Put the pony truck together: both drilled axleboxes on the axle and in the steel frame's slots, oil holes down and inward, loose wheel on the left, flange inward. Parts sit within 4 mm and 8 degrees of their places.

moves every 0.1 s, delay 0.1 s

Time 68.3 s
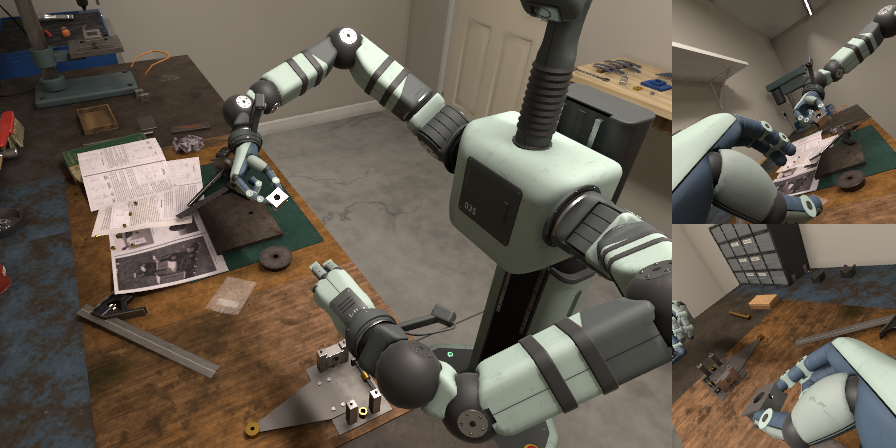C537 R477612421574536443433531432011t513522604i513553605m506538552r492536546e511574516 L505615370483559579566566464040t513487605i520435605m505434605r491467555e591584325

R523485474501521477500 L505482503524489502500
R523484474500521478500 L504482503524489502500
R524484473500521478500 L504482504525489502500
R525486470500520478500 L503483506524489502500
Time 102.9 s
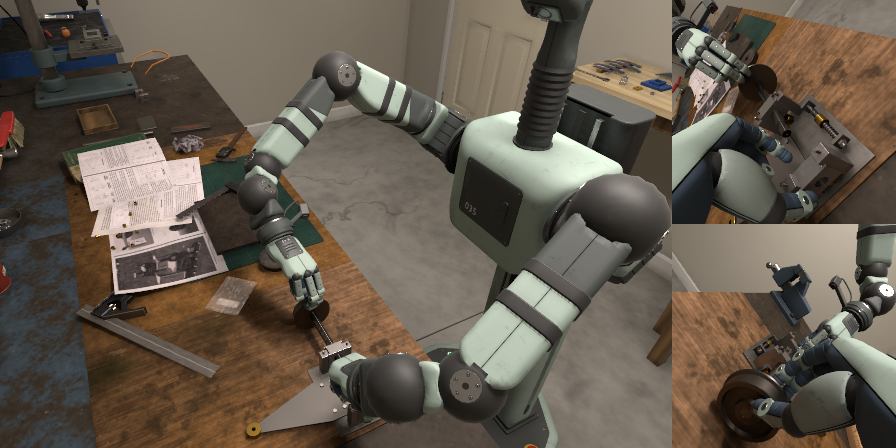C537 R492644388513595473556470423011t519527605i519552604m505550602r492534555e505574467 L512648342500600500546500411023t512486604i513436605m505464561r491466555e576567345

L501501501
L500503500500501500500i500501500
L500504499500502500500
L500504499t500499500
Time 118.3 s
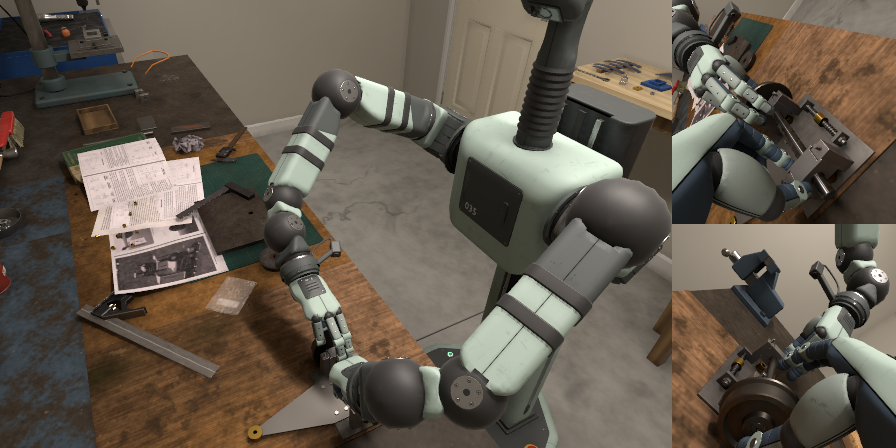C537 R503647367519590461539457419067t513499605i520579605m505579605r492534555e505579458 L512648341500600500544500410006t513475604i513451605m505462553r491463546e576568344

hold
hold
R502499499
R503499497
R504500495
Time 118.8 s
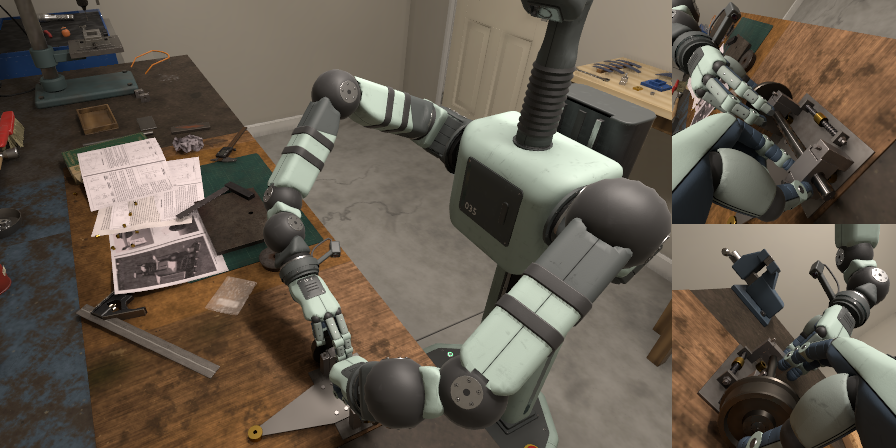C537 R503647366519590461539457419067t513499605i520579605m505579605r492534555e505580458 L512648341500600500544500410006t513475604i513451605m505462553r491463546e576568344

R504500496
hold
R502499500
Rt500503500
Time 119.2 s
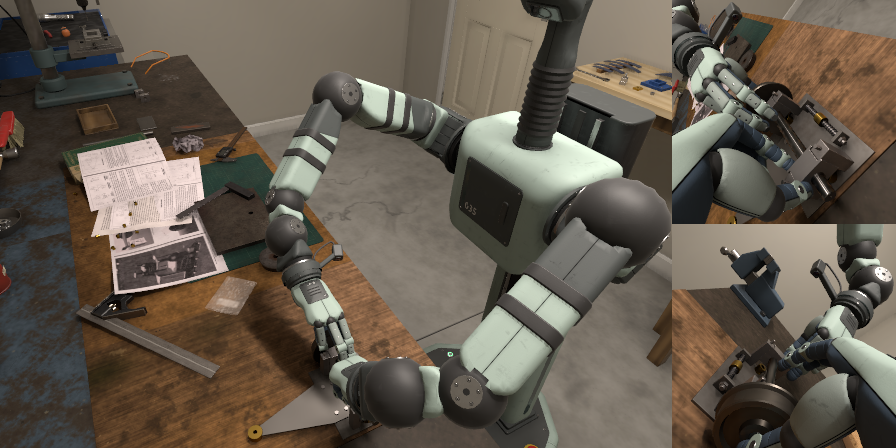C537 R504647365519590462539457419069t512497604i520579605m505579605r492534555e505580456 L512648341500600500544500410006t513475604i513451605m505462553r491463546e576568344

hold
Rt500504501
R502500501t500505501
R503499499
R503499497t501505501
Rt501505501
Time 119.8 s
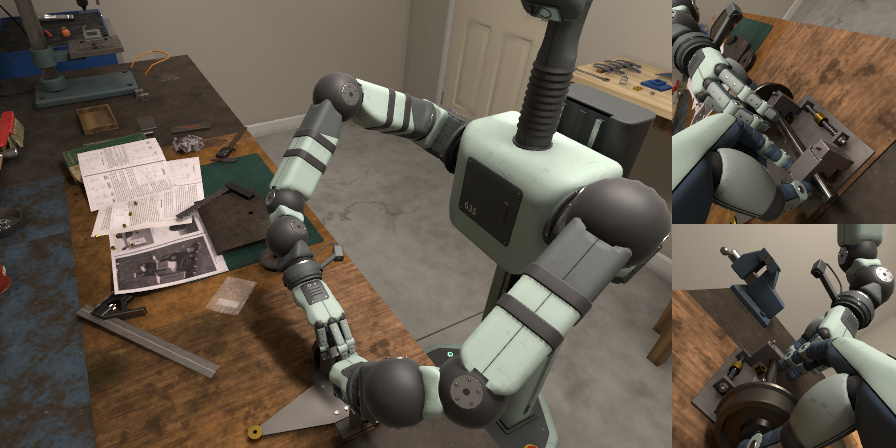C537 R505647364519590462539457419069t512498604i520579605m505579605r492534555e505580456 L512648341500600500544500410006t513475604i513451605m505462553r491463546e576568344

R502499499t501507501
Rt501508501
Rt501509501
R501499501t501507501i500503500m500503500 Lt503467483i505527485
R498498507t501503502i500506500m500506500 Lt504464481i506530483
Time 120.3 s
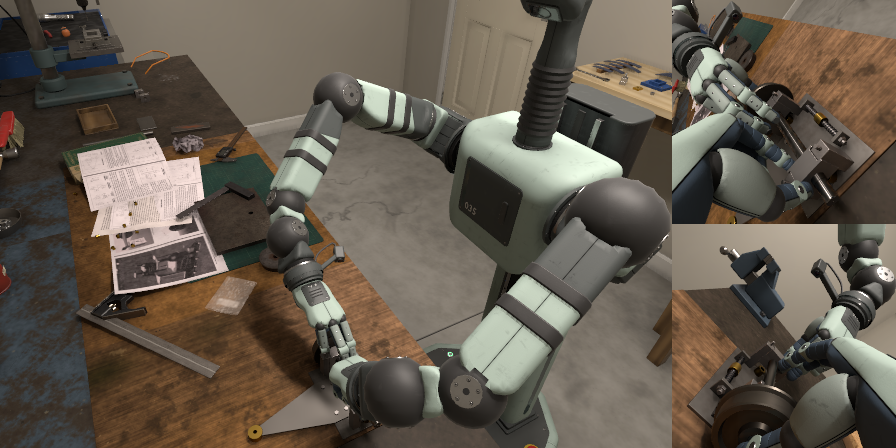C537 R505647364519590462539457419071t512496604i520580605m505579605r492534555e506580456 L512648341500600500544500410006t513475604i513451605m505462553r491463546e576568344

R495494514t501502502i500506500m500506500
R492479520t501500501 L500498504t504464480i506531482
R491465523500501500500t500496499 L499498505
R491459528502506500500 L498498507t504464481
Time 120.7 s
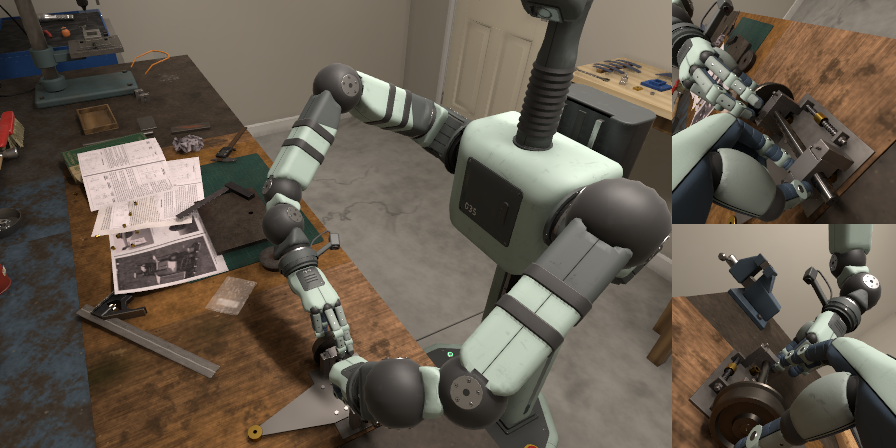C537 R502639370519590461539457419076t513497605i520586605m505585605r492534555e506574462 L512648342500600500544500410005t513474604i513451605m505462553r491463546e576568344

R490462534504513499500t499496499 L498499508
R488476538506521498500 L498499508
R486492539508526497500 L498499508
R485500539509528497500 L498499507
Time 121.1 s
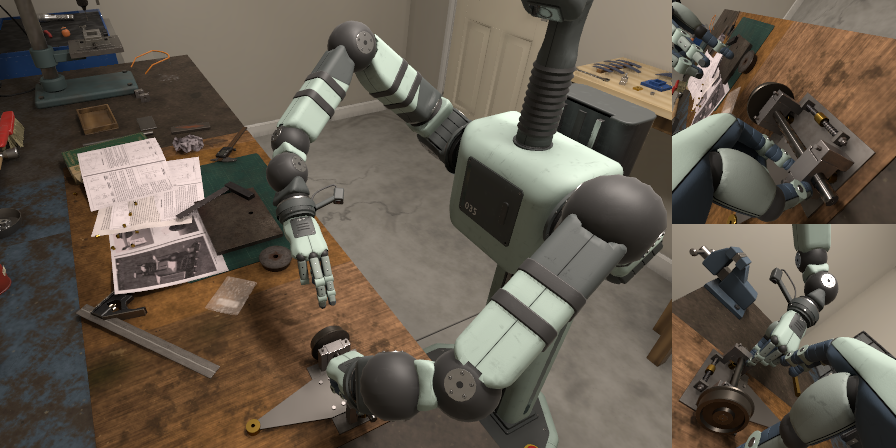C537 R496629385511593465513464408080t512493604i520586605m505585605r492534555e515559477 L511648344500600500544500410005t513474604i513451605m505462553r491463546e575568345

R485503539509529497500 L499499505
R487503539509529497500
R487503540509529497500
R486503540509529497500
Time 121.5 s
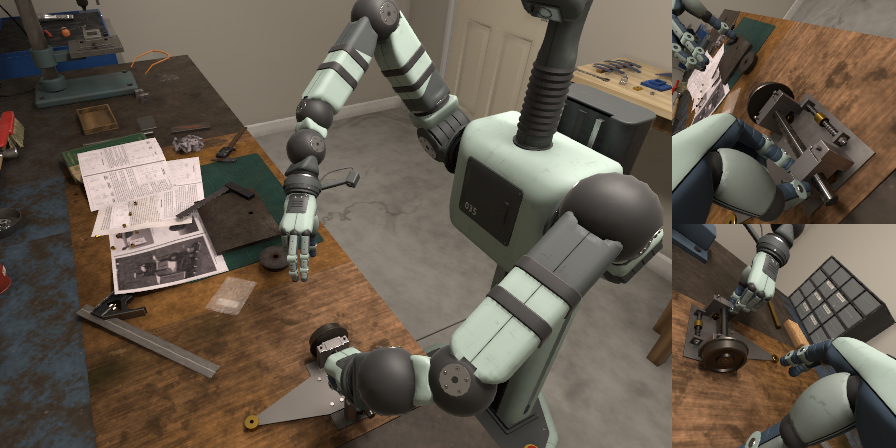C537 R491631399503596473476475406080t512493604i520586605m505585605r492534555e523552483 L510648345500600500544500410005t513474604i513451605m505462553r491463546e574567346

R486503539509529497500
R486503539509529497500
R486503540509529497500
R486503540509529497500
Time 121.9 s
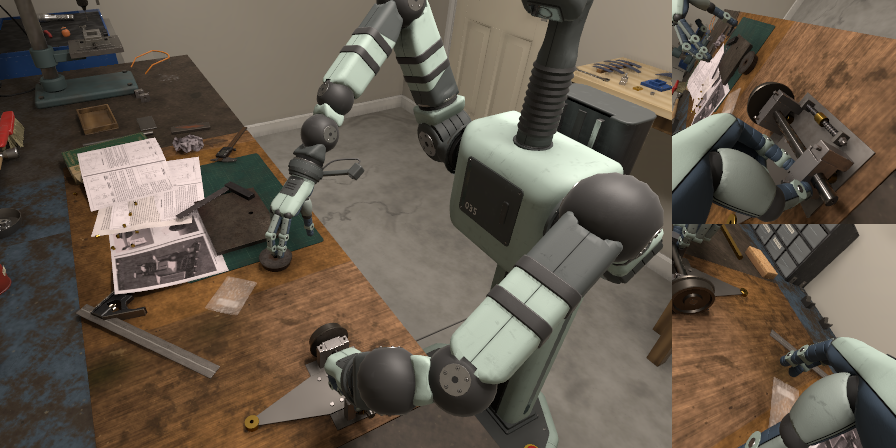C537 R483633418499599487433490426080t512493604i520586605m505585605r492534555e537544485 L510648345500600500544500410005t513474604i513451605m505462553r491463546e574568346

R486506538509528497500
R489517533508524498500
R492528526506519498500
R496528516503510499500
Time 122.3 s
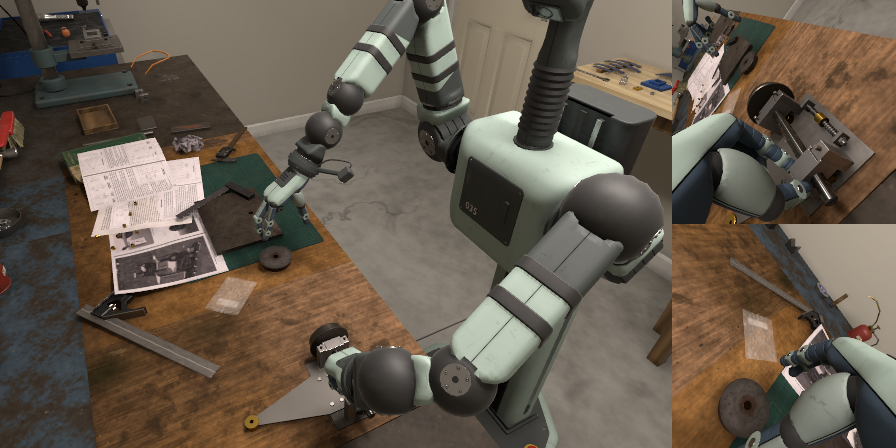C537 R479638431500600497413499451080t512493604i520586605m505585605r492534555e542543481 L510648345500600500544500410005t513474604i513451605m505462553r491463546e574568346

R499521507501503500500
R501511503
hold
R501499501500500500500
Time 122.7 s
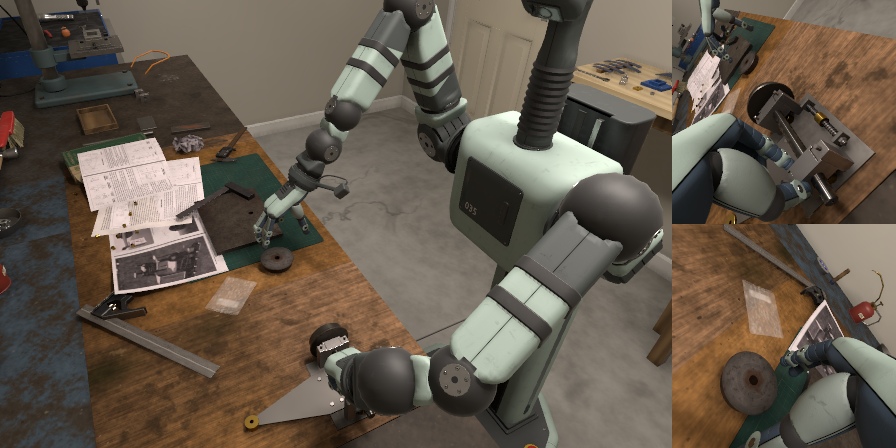C537 R478645434500600499410500456080t512493604i520586605m505585605r492534555e537545476 L510648345500600500544500410005t513474604i513451605m505462553r491463546e574567346

hold
R500499501
R500500500 Lt503472488i504524488
R501502496 Lt501490497i501509497
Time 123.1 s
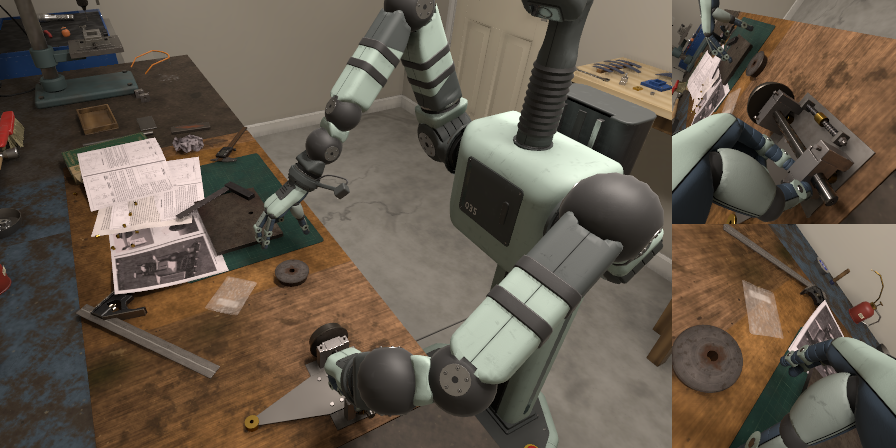C537 R478645434500600499410500456080t512493604i520586605m505585605r492534555e537545476 L510648345500600500544500410005t513474604i514451605m505462553r491463546e574567346

R502504490 Lt500501500i499500500
R504508480 Li500499500
R506512472500500501500 L501498501i500499500
R505516478 L500492501t500499500i500499500
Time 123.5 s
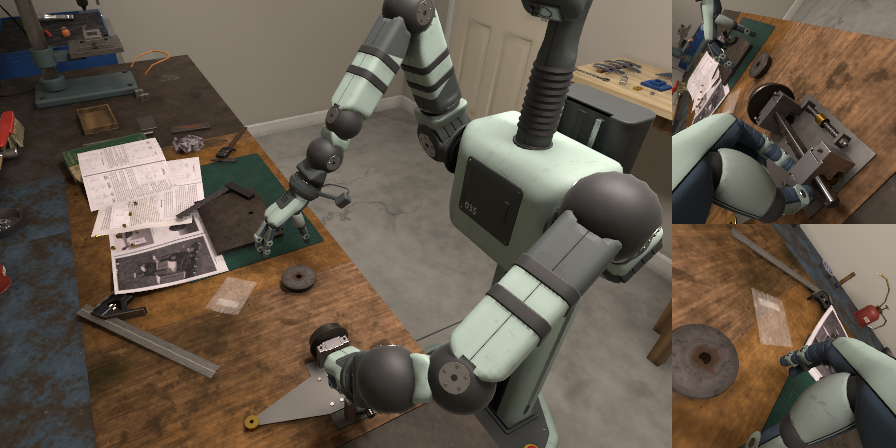C537 R479648427500600499410500456080t512493604i520586605m505585605r492534555e537546471 L510648345500600500544500410009t513478605i513450606m505462553r491463546e574567346

R503518488 L500482501t500501499i499497499
R501515497500500500500 L500466504t500504499i499492499m500501502r500501502
R500511502 L499453508t500507500i500490500m500501503r500502505
R500506503 L498447513t500509500i500488500m500501506r500502506
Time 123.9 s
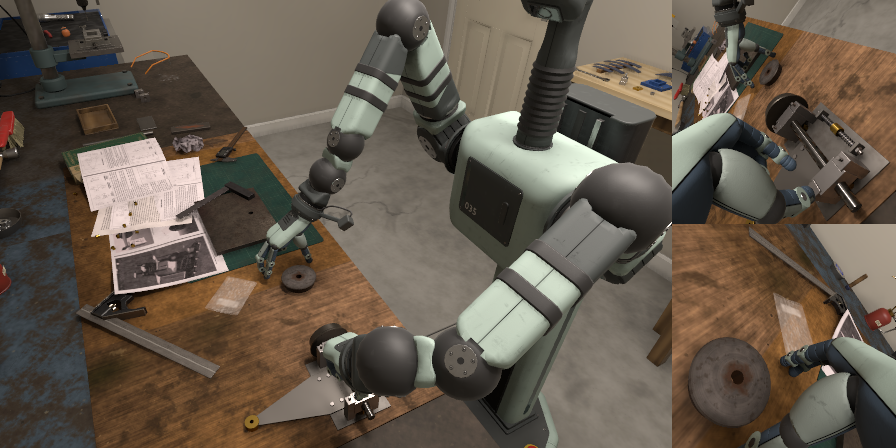C537 R479655422500600500410500456080t512493604i520586605m505585605r492534555e533550462 L510635346500600500544500410015t513481604i513443605m506463554r491465548e579563347

R501502502 L497446518r500502506
L496446522t500504500i500495500m500500505r500501504
L495446524m500500504r500500503
L495448524
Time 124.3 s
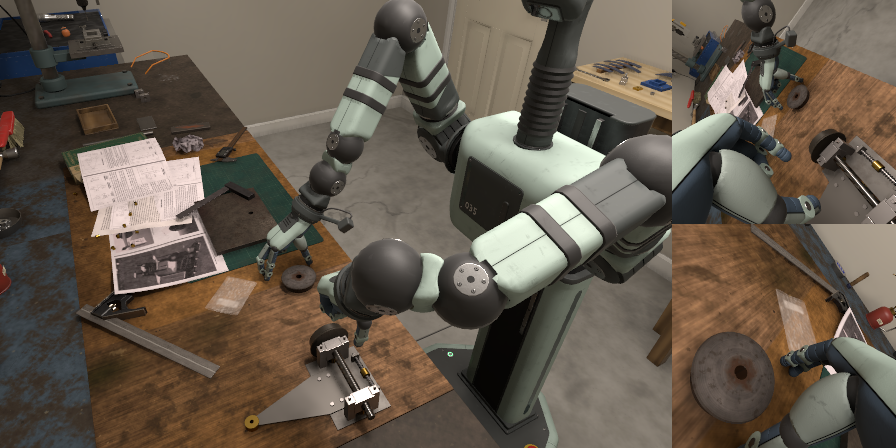C537 R480656422500600500410500456080t512493604i520586605m505585605r492534555e532550462 L508612355500600499544499410025t512487604i513435605m505463560r491466554e584558349

L496453522
L497464516
L498476510
L499488505
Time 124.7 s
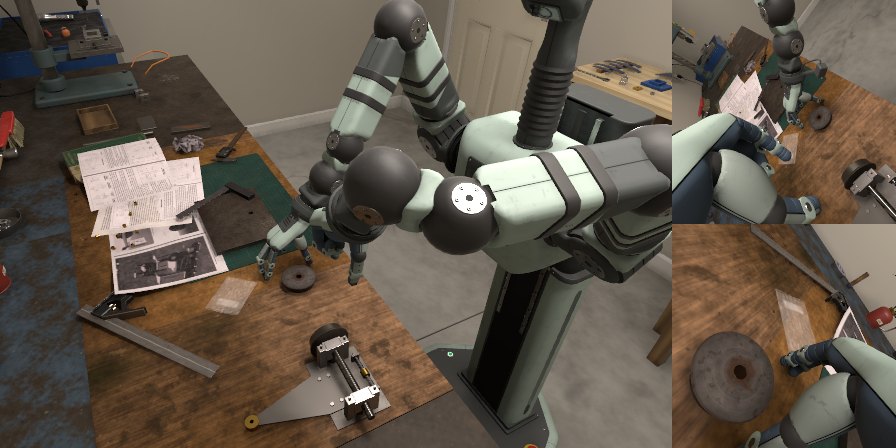C537 R480656423500600500410500456080t512493604i520586605m505585605r492534555e532550462 L506596361500600499544499410026t512487604i513435605m505463562r491466555e584557350

hold
hold
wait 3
R501500500
hold
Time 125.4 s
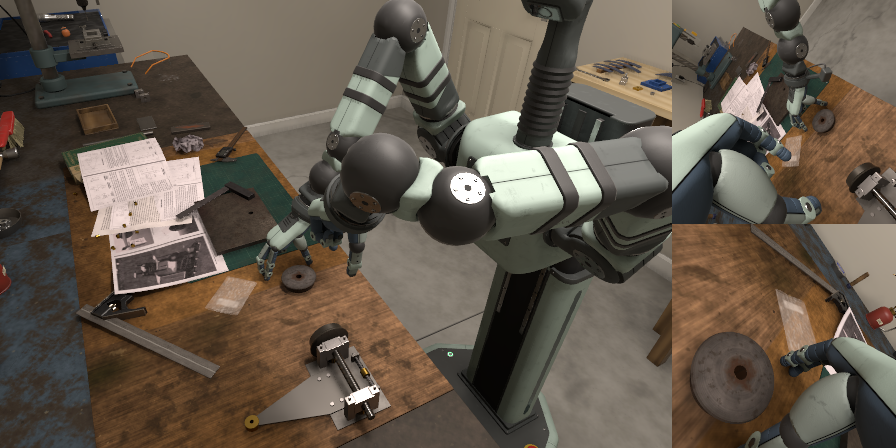C537 R480656422500600500410500456080t512493604i520586605m505585605r492534555e532550462 L506595362500600500544500410026t512487604i513435605m505463562r491466555e584557350

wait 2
Li500498500m500500501
Lt500505501i501493501m499499510
Lt500513501i504486501m498488530
Lt500520500i506480500m499469540
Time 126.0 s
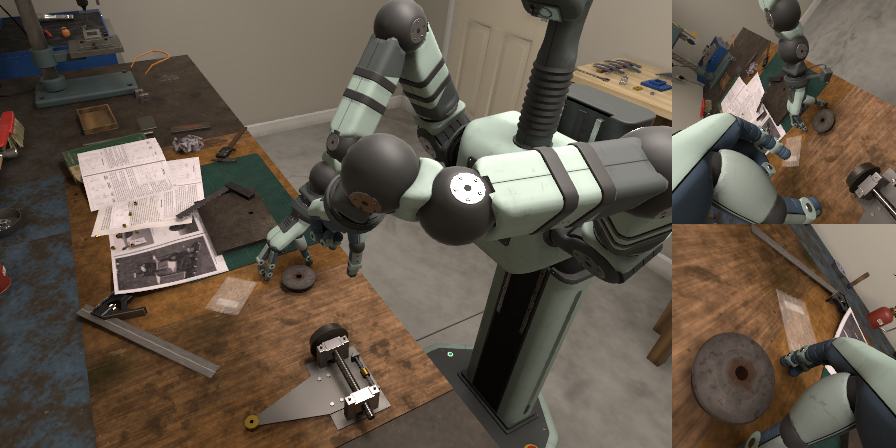C537 R480656422500600500410500456080t512493604i520586605m505585605r492534555e532551462 L506595361500600500544500410034t512492605i514428606m505463574r491466555e584557350

Lt500518498m500451532
Li504490498m501462515
Lm501476502
Lm501489499
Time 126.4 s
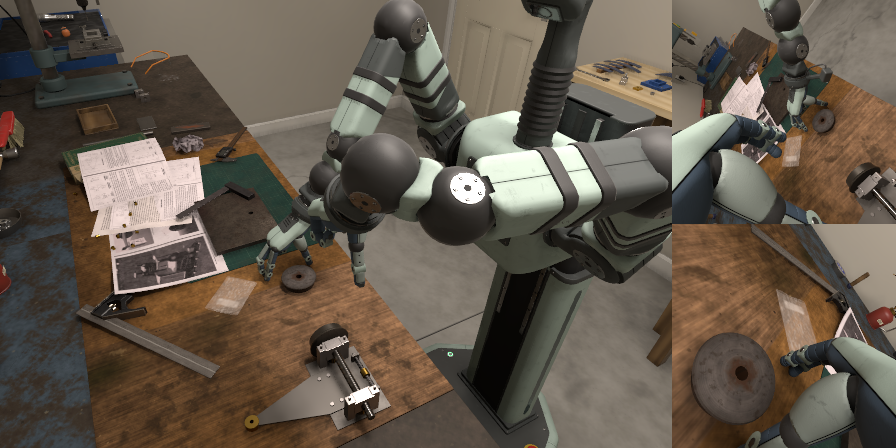C537 R480656422500600500410500456080t512493604i520586605m505585605r492534555e532551462 L506595362500600500544500410081t512509603i520412605m505417606r491466555e584557350

hold
hold
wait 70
R501499500
R505498498500501500500
